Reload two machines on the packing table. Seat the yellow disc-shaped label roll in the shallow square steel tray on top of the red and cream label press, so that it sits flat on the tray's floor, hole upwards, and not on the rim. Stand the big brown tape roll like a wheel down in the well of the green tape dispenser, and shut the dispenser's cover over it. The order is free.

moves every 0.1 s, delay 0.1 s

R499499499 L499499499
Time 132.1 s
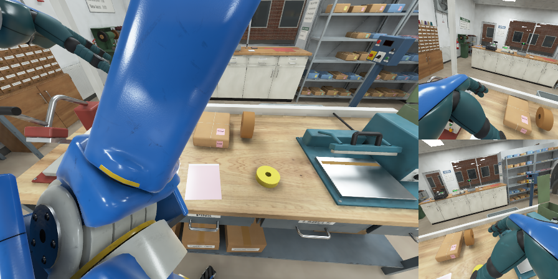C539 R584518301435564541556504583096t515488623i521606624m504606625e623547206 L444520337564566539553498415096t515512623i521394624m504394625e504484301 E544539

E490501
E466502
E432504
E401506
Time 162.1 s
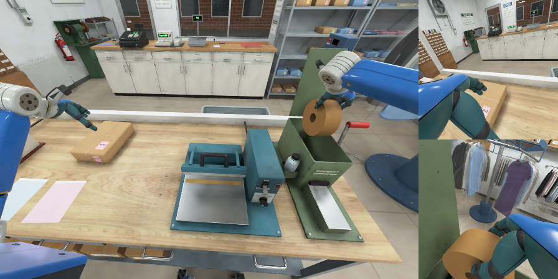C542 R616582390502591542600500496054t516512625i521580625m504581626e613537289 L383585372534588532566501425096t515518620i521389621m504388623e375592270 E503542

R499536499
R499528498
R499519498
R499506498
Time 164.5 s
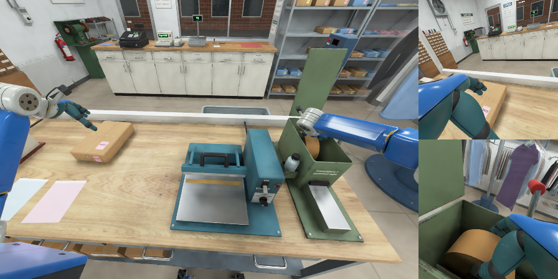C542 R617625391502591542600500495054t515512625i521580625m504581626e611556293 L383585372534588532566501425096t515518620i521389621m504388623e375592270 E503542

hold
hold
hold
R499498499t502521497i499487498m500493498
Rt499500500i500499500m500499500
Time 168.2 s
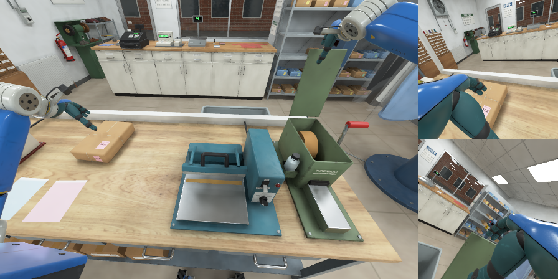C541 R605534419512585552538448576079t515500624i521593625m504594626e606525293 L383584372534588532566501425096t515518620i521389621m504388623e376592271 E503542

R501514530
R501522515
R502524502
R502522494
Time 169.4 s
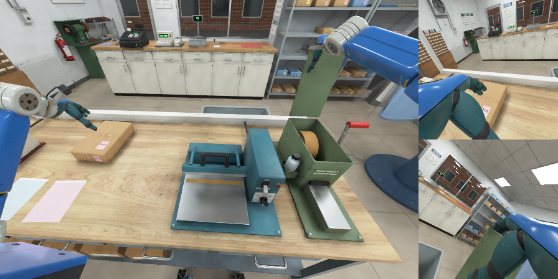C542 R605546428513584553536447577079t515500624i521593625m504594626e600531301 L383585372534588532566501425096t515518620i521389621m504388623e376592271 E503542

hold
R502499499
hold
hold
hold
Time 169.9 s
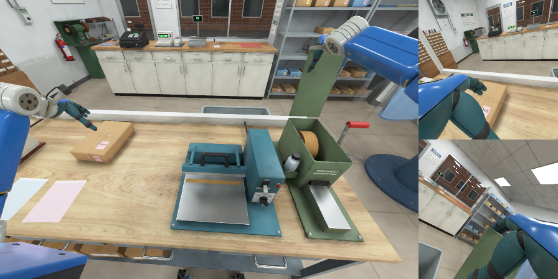C542 R605546428513584553536447577079t515500624i521593625m504594626e600531301 L383585372534588532566501425096t515518620i521389621m504388623e376592270 E503542

R500498490
R499496481499500501500
R500495474498500502500
R500494470498500502500
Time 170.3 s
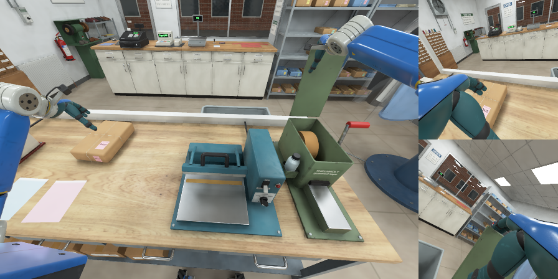C542 R605546424512585552536448577079t515500624i521594625m504594626e603530298 L383585372534588532566501425096t515518620i521389621m504388623e376592270 E503542

R500494462497500503500
R499495454496500504500i500498500
R498497449496500505500
R498499447496500505500
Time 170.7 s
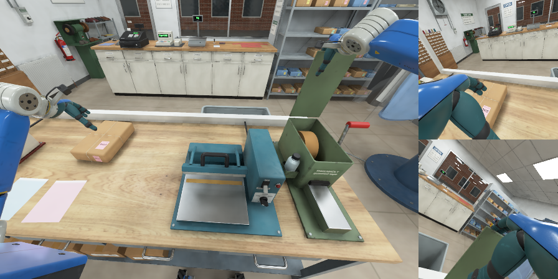C542 R604544406508587548539453579079t515500624i521594625m504594626e615527283 L383585372534588532566501425096t515518620i521389621m504388623e376592270 E503542

R498503446495500505500
R498507447495500505500
R498512448495500505500e516496461
R498516449495500506500m500498499
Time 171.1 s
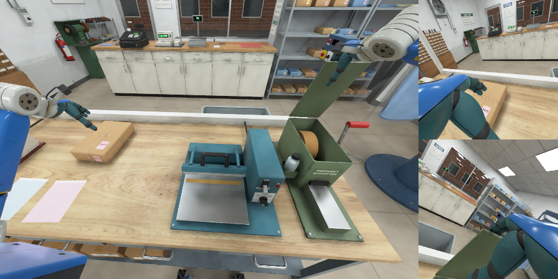C542 R603547387503590543541459582079t515500624i521593625m504595626e622526271 L383585372534588532566501425096t515518620i521389621m504388623e376592271 E503542

R498519451495501506500i500501500
R498523453495501505500m500497499
R498527456495500505500
R498531457495500506500
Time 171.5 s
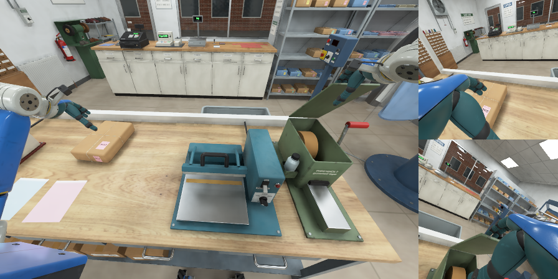C542 R601558366496593537545468584079t515500624i521593625m504594625e628526251 L383585372534588532566501425096t515518620i521389621m504388623e376592271 E503542

R498534460495501506500
R498536463495501506500
R498540467495500505500m500498501
R499542471495500505500
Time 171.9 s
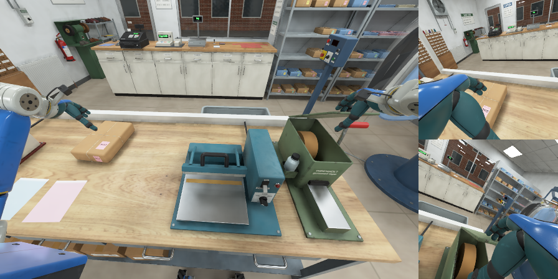C542 R600571353490594532548476585079t515500624i521593625m504593625e629527241 L383585372534588532566501425096t515518620i521389621m504388623e376592271 E503542

R499545475495501506500m499498501
R499547478496501506500
R499546483496501505500m499499500
R500542487496501505500
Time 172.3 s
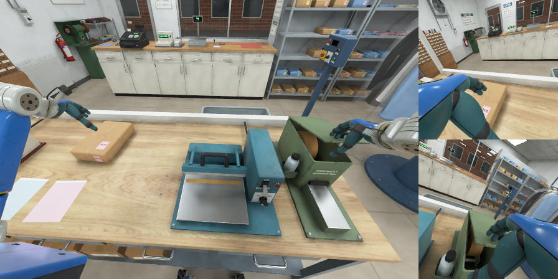C542 R600592342482595526550486585078t515500624i521593625m504592626e629528234 L383585372534588532566501425096t515518620i521389621m504388623e376592271 E503542

R500533492497501504500
R500524495498500503500m500501500
R500517497499500502500m501501500
R501514497
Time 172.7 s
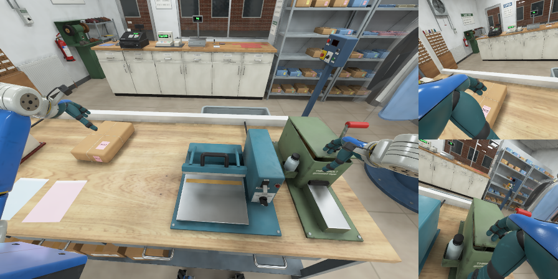C542 R599604340478595523551491586078t515500624i521593625m504592626e629529236 L383585372534588532566501425096t515518620i521389621m504388623e376592271 E503542

R500512498499501501500m501501500
R500511499499500501500
R500507499
hold
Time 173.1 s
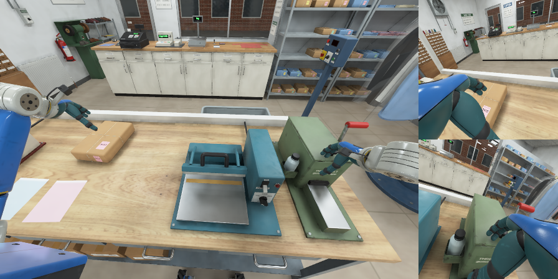C541 R600607340478595523551492585078t515500624i521593625m505593625e630530238 L383585372534588532566501425096t515518620i521389621m504388623e376593271 E503542

Rm499501500
hold
Rm499501501
R500499498
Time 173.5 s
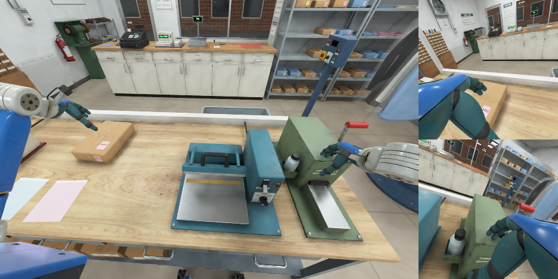C541 R600607340478595523551491585079t515500624i521593625m505593624e630530238 L383585372534588532566501425096t515518620i521389621m504388623e376593271 E503542

R500492496m499501502
R500481494
R500468491
R500460488m500499499e496495476
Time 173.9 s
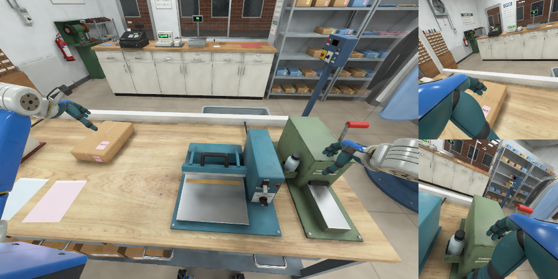C542 R599601337477595522551493585079t515500624i521593625m504594626e628528232 L383585372534588532566501425096t515518620i521389621m504388623e375592271 E503542

R499459487
R499465489
R499476492
R500485496
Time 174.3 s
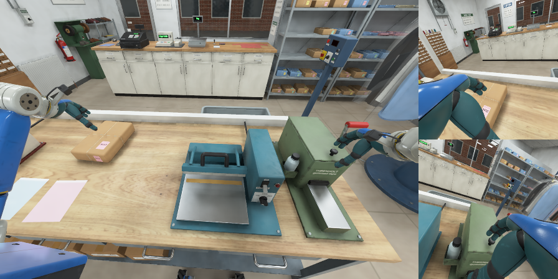C541 R599588334477595522551493585079t515500624i521593625m504593625e627527226 L383585372534588532566501425096t515518620i521389621m504388623e376592271 E503542

hold
hold
hold
hold
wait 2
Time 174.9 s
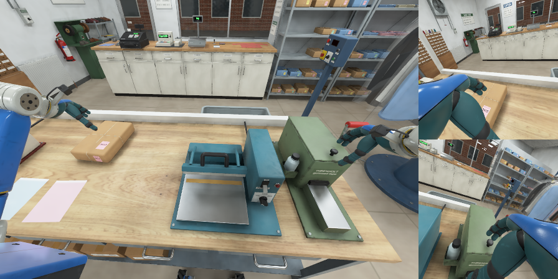C541 R599586334477595522551493586079t515500624i521593625m504593625e627527224 L383585372534588532566501425096t515518620i521389621m504388623e376592271 E503542

R499499500
hold
hold
hold
hold
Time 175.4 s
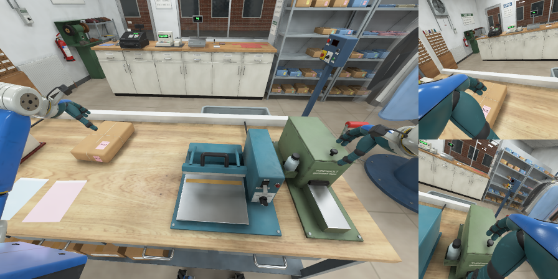C542 R599586334477595522551493586079t515500624i521593625m504593625e627527224 L383585372534588532566501425096t515518620i521389621m504388623e376592271 E503542

hold
hold
hold
hold
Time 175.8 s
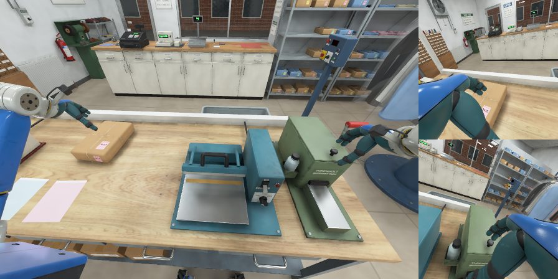C542 R599586334477595522551493586079t515500624i521593625m504593625e627527225 L383585372534588532566501425096t515518620i521389621m504388623e376592271 E503542

hold
hold
hold
hold
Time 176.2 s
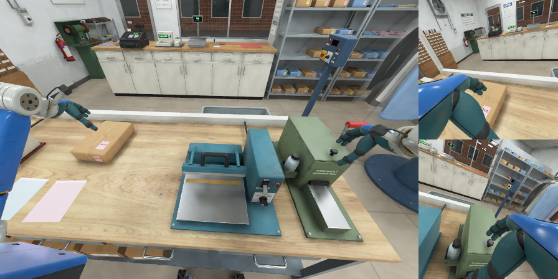C542 R599586334477595522551493586079t515500624i521593625m504593625e627527225 L383585372534588532566501425096t515518620i521389621m504388623e376592271 E503542

done
